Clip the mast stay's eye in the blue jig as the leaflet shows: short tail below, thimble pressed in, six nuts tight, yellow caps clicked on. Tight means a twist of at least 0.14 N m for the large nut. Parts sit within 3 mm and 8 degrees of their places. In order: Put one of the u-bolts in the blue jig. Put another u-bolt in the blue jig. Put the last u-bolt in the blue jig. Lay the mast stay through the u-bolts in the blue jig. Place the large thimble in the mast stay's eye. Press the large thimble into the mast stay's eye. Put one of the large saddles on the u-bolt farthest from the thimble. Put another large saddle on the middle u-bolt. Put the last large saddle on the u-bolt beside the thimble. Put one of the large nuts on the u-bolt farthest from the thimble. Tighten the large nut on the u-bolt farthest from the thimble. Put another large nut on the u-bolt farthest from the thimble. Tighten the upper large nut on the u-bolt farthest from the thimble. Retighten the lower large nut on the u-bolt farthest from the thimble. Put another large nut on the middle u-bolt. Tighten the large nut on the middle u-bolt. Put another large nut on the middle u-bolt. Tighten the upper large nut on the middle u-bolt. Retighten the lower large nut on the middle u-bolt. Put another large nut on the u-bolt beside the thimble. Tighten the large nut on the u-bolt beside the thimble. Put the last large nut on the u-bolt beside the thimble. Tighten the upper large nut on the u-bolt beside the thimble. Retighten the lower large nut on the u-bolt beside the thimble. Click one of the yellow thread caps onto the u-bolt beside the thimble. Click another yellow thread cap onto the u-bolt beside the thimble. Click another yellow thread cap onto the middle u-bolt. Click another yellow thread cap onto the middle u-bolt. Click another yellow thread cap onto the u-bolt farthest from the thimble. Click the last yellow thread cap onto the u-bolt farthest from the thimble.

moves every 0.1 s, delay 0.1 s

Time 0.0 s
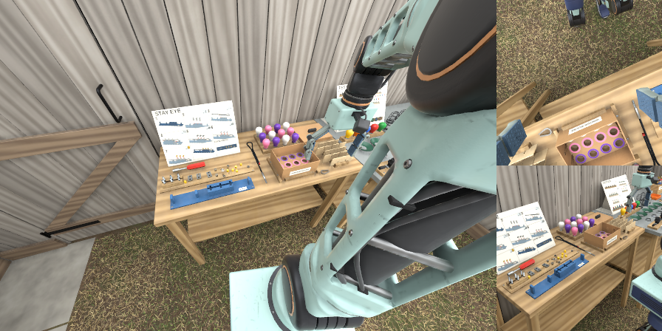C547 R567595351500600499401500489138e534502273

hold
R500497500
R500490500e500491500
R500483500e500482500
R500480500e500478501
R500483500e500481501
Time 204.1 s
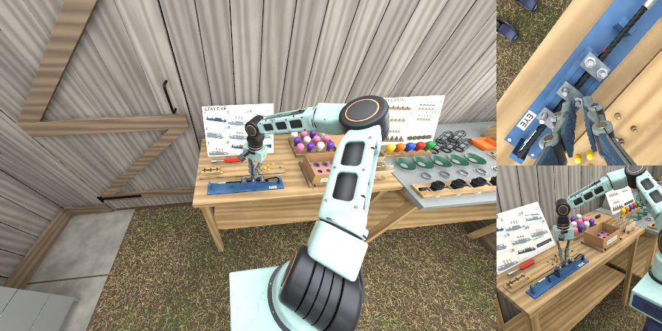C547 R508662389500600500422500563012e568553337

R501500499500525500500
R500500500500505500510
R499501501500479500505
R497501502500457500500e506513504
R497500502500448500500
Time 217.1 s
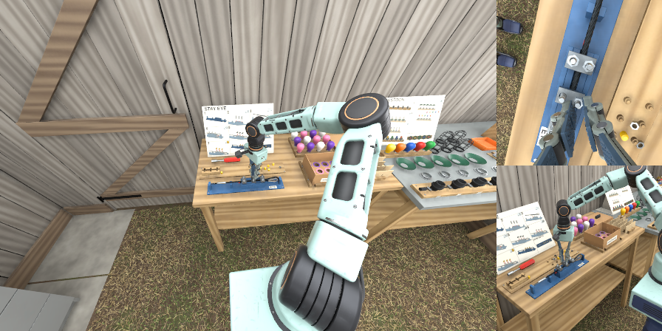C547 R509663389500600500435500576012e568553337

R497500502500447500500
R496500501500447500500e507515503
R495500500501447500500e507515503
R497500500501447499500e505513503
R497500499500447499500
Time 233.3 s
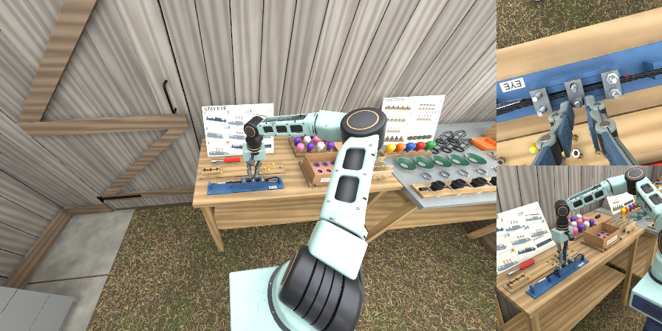C547 R507663390500600500403500478018e572563339

R498500498500446500500
R498500497500451499500e504510501
R498500498501469500500
R499500499500492500491
R501500501500521500500
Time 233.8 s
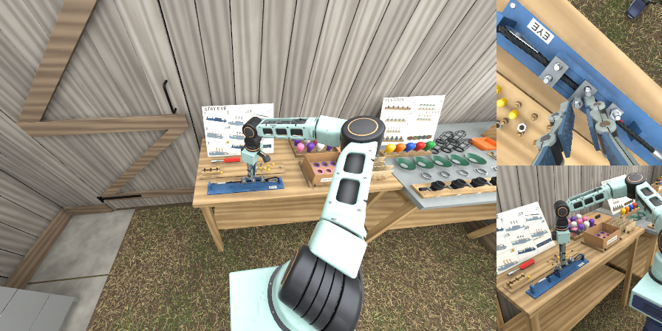C547 R505663389500600500455500411018e575568339

R502500503500543500500e495491500
R503500503500552500500
R503500502500554500500e496491499
R503500501500554501500
R504500501500554501496e497489497
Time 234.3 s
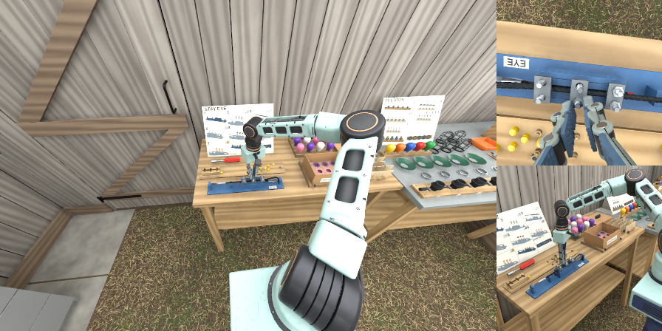C547 R507663390500600500407500463013e573564339

R504500500500554500500e496488497
R504500500500553500500e496488497
R503500499500554500500e494486497
R503500498500550500500
R502500499500530500500
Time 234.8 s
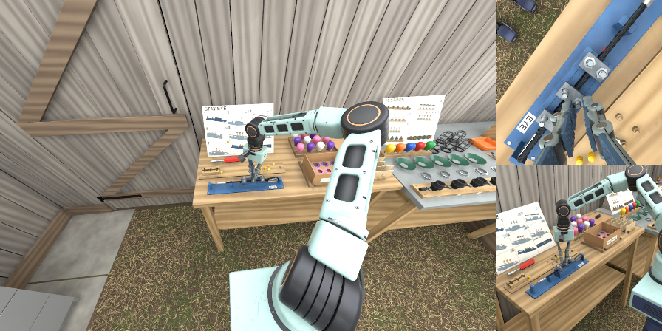C547 R508663389500600500420500560013e570557338

R501500500500508500510
R499500501500480500505e504508502
R498500502500457499500
R497500502500448499500e506515504
R495500501500447500500
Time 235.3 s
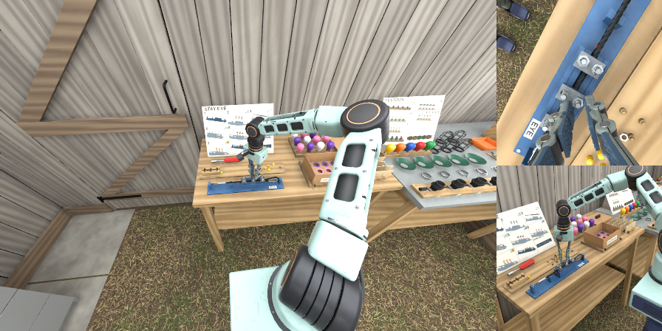C547 R509663389500600500416500554018e570557338

R496500500500446500500e506513502
R497500500501447500500e505513502
R497500499501446500500
R497500498500448499500e503510502
R497500498500446499500
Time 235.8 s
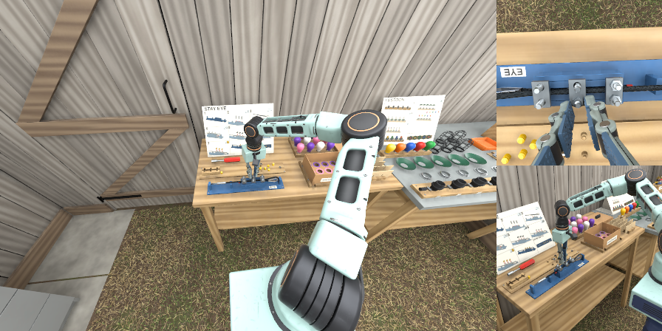C547 R506663389500600500414500449018e574565339

R498501497500451499500e504510501
R498500498500469500500
R499500500500493500491
R501500502500521500500
R502500502500543500500e497492499
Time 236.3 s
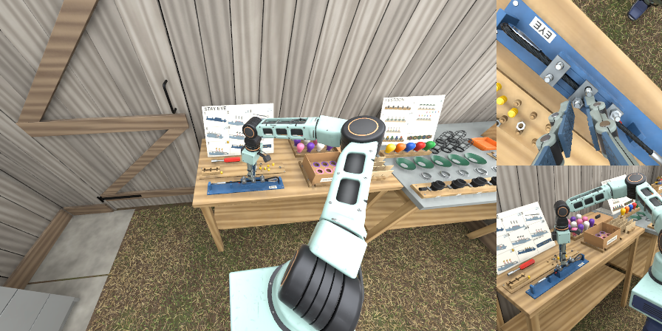C547 R505663389500600500451500413018e574567339

R503500502500553500500
R503500502500554501500e497491499
R503500501500553501500
R504500501500553501500e497489497
R504500500500554500500e497489497
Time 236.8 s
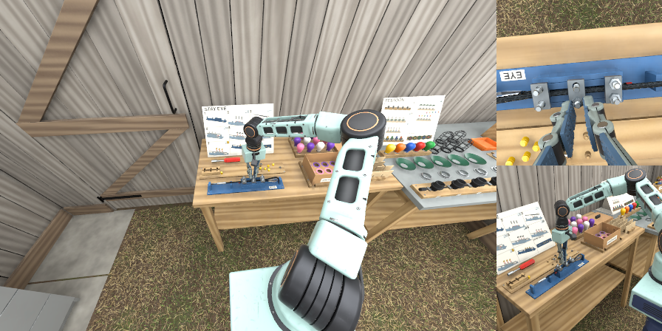C547 R507663390500600500400500493013e572562338

R504500499500553500500e496488497
R503500499500552501496e495487497
R503500498500549501504
R502500499500530500500
R501500500500511499500
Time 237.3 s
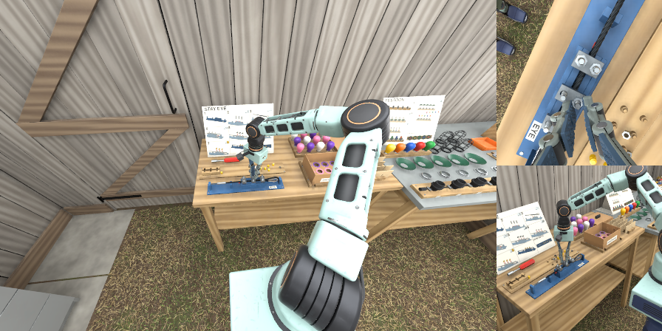C547 R509663389499600500436499577012e569555337

hold
R500500500500500500500
hold
hold
R499500501500478500510e505509502
R498500502500455500505
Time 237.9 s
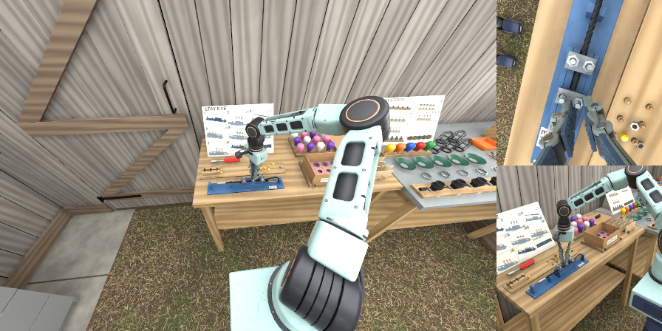C547 R509663389500600500436500576013e570556337

R497500502500447500500e507515503
R496499501500447499500
R496500500500446499500e504513503
R496500500500447500500e505514503
R497500499500446500500e505513502
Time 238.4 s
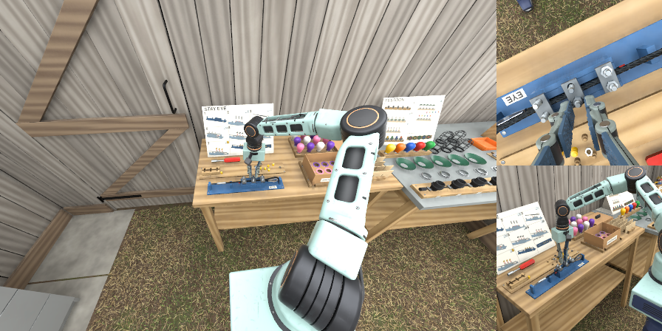C547 R507663390500600500401500487018e573563339

R497500498500447500500
R497500498500448500500e504510501
R498500497501450499500
R498501498501469499500
R499500500500493500491e501504501
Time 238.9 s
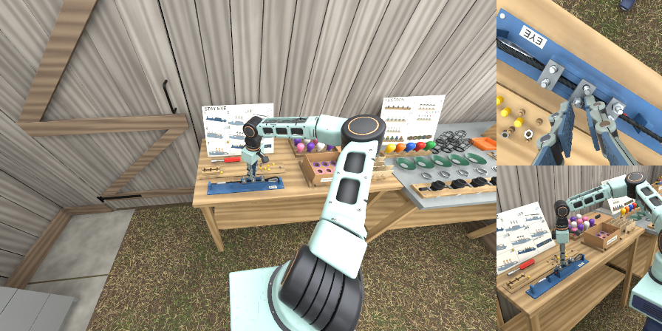C547 R506663389500600500448500415018e574567339

R501500501499520500500
R502500502500540500500e498494499
R502500502500548500500
R503500502500549501500e498491498
R503500502500549501496
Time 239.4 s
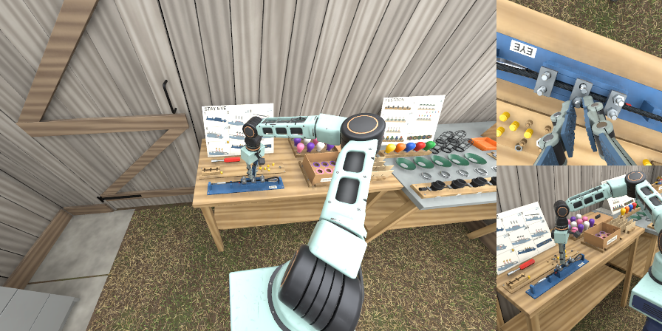C547 R506663389500600500413500450013e573565339

R504500501500549500500e497490498
R503500500500549500500e496490498
R503500500500546500504
R502500500500528500500
R501500500500510500500
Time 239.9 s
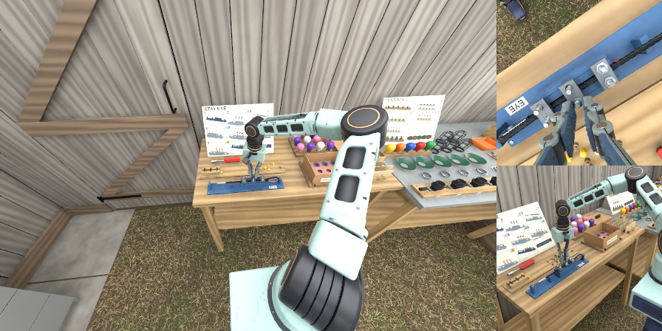C547 R508663390500600500404500529012e571560338

hold
hold
hold
hold
R500500500500500500510
R500500500500500500506
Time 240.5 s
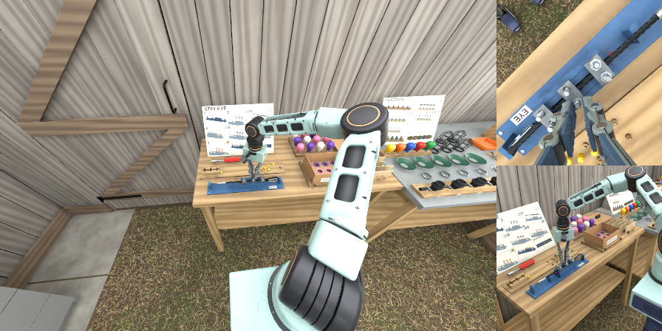C547 R508663390500600500407500538016e571559338

hold
hold
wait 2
R500491500e502498498
R501481501e502493496
R506476504500499500500e503490494
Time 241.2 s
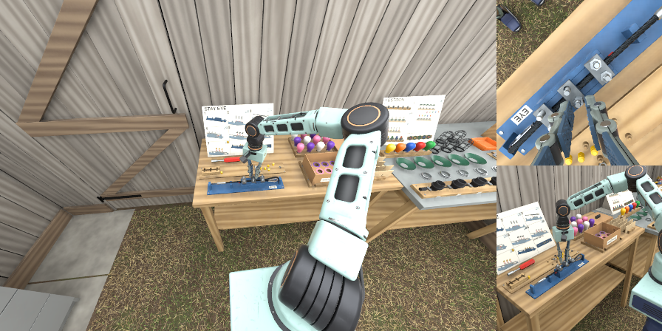C547 R508661390500600500407500538019e572558337

R513477509500496500500e506493493
R525489517500493500500e511503495
R536504524500490500500e514513498
R542512528500488500500e513519501
R543514530500487499500e511520501
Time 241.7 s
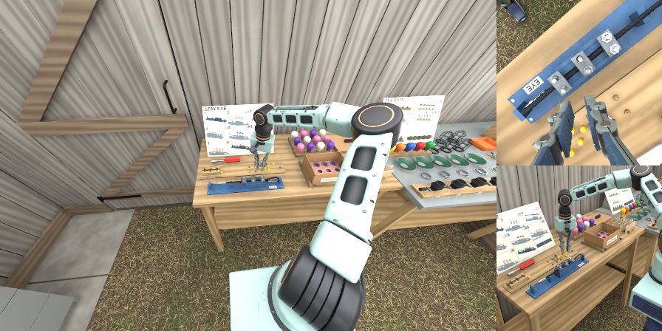C547 R520655398499600500403500526019e577561335

R543514530501487499500e509520502
R543514529501488499500e507521503
R542515528501488499500e505522504
R536516524500489500500
R522518515
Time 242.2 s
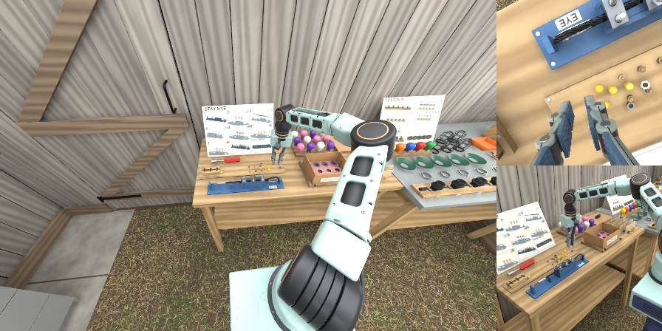C547 R543663414500600499400500502019e580573337

R507519506501498499500
R500512501
hold
hold
hold
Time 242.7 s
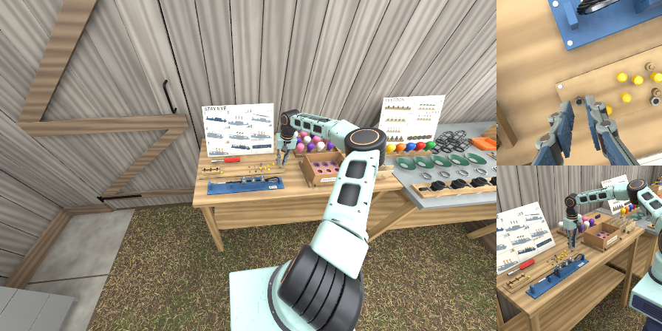C547 R547669416500600500400500499019e580576338

hold
R499505498500503500500
R499511496500505500500
R500514497500505500500
R501514498500504500500
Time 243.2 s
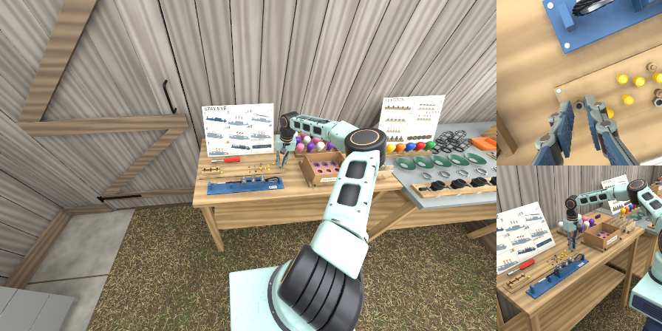C547 R547673415500600500400500504019e581576338

R500511499
R500507499e503505498
R500503500e503505498
hold
hold
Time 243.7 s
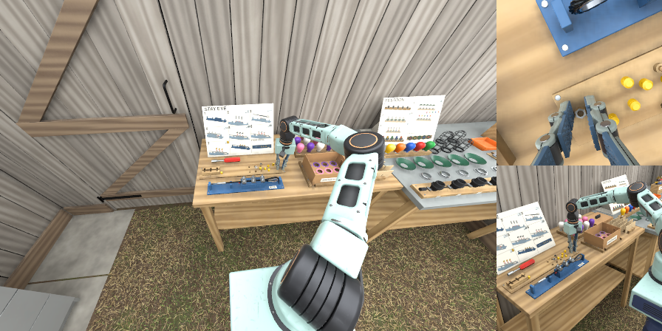C547 R547676415500600500400500506019e581579338

R500500500500500500481
hold
hold
hold
hold
hold
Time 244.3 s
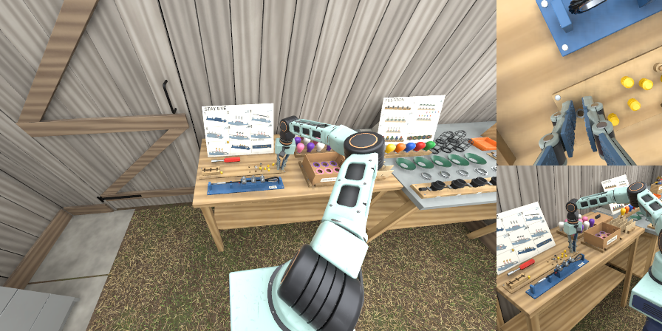C547 R547676415500600500400500506012e581579338

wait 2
R497488498
R491477494500499500500
R478475484500497500500
R466480475500496500500e501479494
R459482470500495500500e499480495
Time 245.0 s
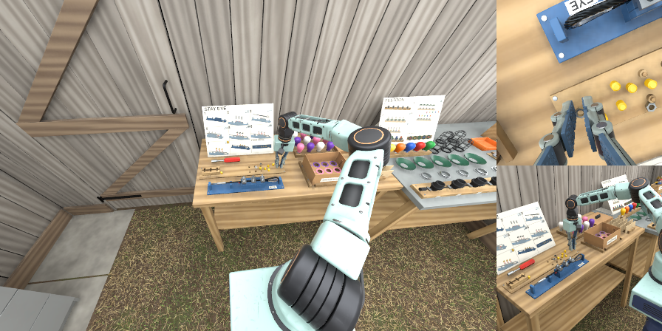C547 R540667410500600501400500503012e581570336

R459483469499495500500e496483497
R458482469499495501500
R459482470499496501500
R459482470499496500500e488484501
R460485472499495500500e488488502
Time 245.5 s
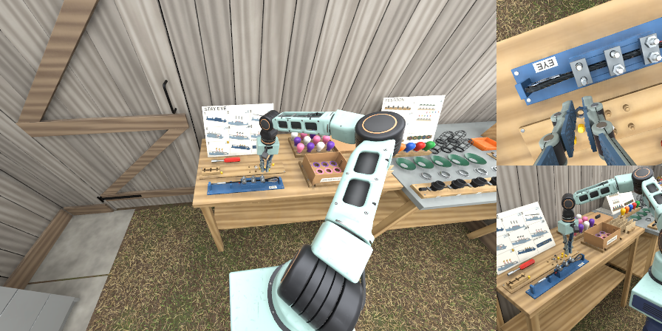C547 R520658395500600501400500495012e579561334

R471495479
R485505488499498501500
R494507495
hold
hold
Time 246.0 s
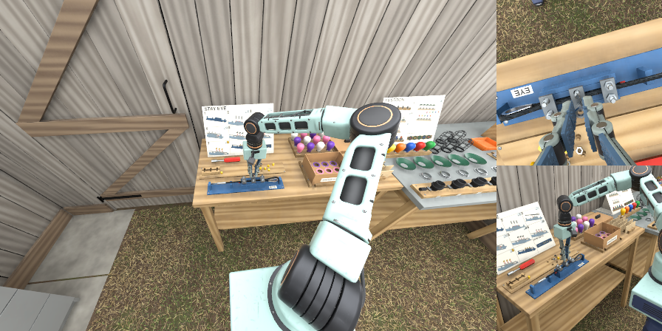C547 R507656385500600500401500490012e575558335

hold
R500500498
R501501495
R501502491
R502503489499500499500
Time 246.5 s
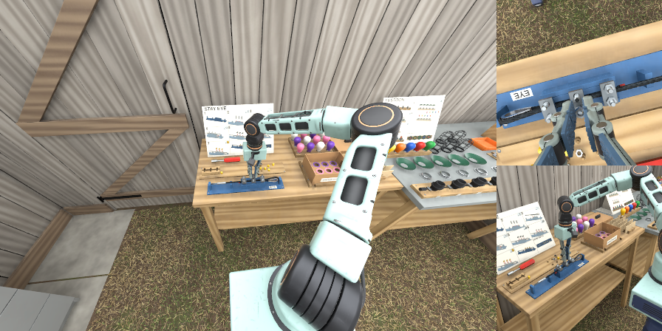C547 R507657384500600501401500490012e575558335

R502506492
R501508497
R500507500
R499504500e502505501
R499502500
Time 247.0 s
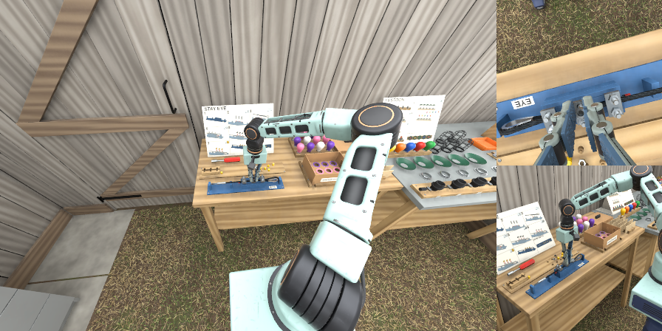C547 R508660381501600499401501490012e575558335

hold
hold
hold
R500502500500500500504
R500503500
R500504500
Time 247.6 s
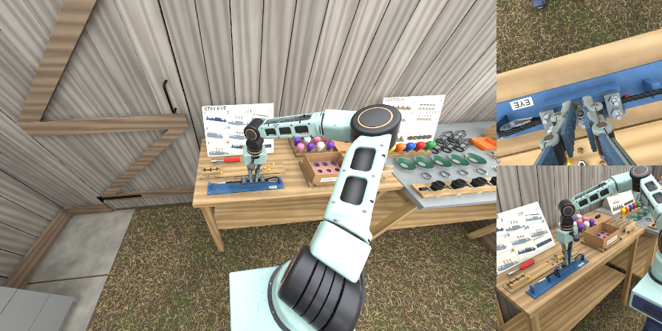C547 R507660381501600499401501490012e575559335

R500504500500503500500
R499503500501519501500
R498501500501535501500e496492499
R497501501500543500500
R497501502499544500500e491491501
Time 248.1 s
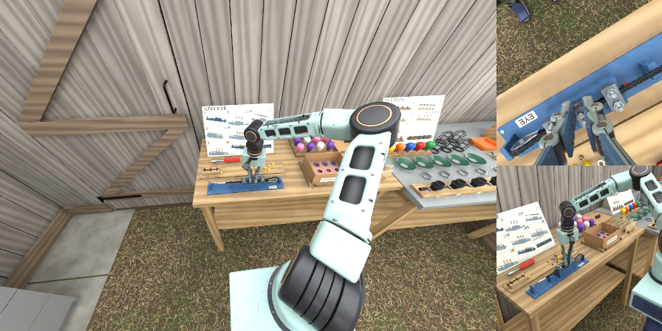C546 R507662381500600500406500533012e573556336

R497501502500545501500
R497501502501542501500e493491499
R498501501500526500500
R499501501500505500510
R500501499500479501505
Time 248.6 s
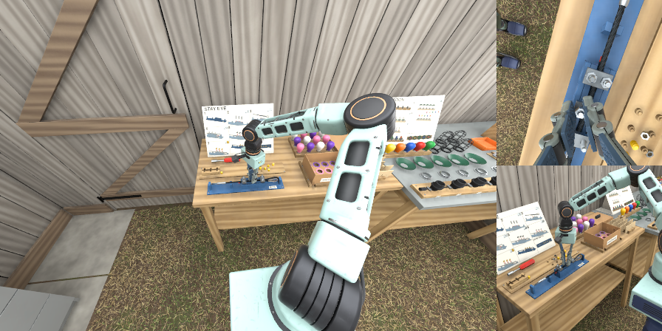C547 R506662382501600500437500578016e570552336

R502501498500457501500e512512500
R504500498500448500500
R504500499500446499500e511513500
R503501499501447499500e511515500
R503501500500448500500
